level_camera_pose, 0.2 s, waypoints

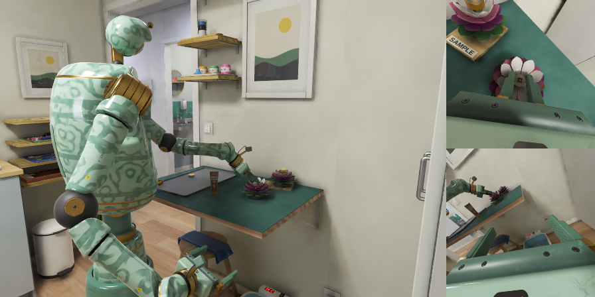R -16 482 770, 60 7 79, 74 32 -59, 110. L 156 398 1301, 71 71 3, 5 0 -100, 24. Base. Camera 474, 0 18 98, 100 0 0
R496621442560507579574532441110 L539599575571571503505500400024 B500500500

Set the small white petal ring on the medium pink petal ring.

L539600575571571503505500400020
